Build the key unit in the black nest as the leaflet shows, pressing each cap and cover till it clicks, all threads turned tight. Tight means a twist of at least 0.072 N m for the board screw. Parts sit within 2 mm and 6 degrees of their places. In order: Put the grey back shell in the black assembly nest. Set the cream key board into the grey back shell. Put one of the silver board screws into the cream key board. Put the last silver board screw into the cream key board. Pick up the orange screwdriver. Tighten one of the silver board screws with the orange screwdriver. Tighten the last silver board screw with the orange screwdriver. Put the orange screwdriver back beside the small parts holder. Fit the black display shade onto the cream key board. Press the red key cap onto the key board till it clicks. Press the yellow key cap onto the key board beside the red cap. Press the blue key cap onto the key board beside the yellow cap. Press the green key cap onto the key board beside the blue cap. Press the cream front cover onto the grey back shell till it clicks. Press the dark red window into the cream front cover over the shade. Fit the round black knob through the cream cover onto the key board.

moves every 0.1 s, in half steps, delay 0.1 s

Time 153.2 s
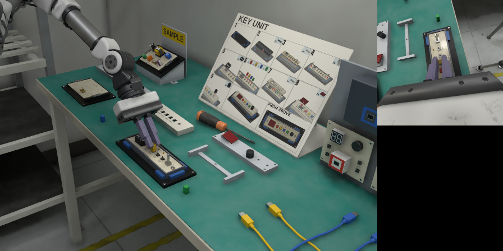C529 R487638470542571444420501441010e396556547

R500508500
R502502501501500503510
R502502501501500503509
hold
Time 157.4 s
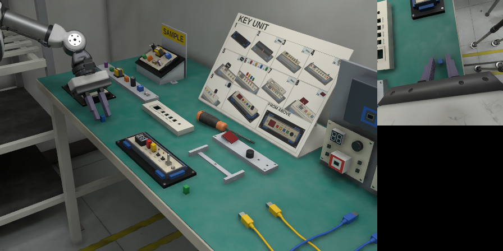C529 R446645518538580454423500436013e342563530

hold
hold
hold
R500488500
R501472498
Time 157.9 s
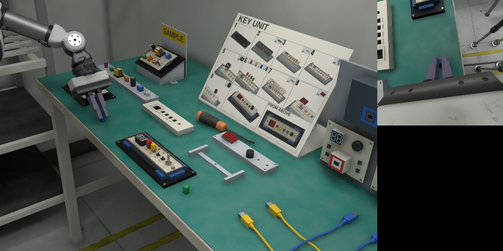C529 R446644518538580454423500436010e342562530

R510452490
R523444477
R543456459498502499500
R559476441
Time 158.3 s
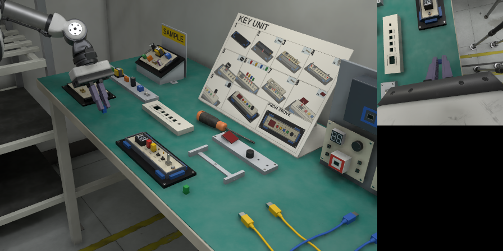C529 R450634513538580454423500436010e344557531

R571488428500502500500
R576492421501502498500
R579492420501502498500
R579492420500502500500
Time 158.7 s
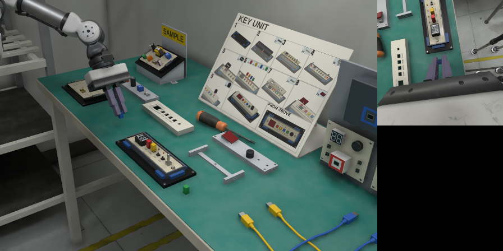C529 R466632497537580454422500438010e363552540

R575494418500504500500e621468529
R572496416e626464518
R569498414e628464508
R563500415498502499500e626464496
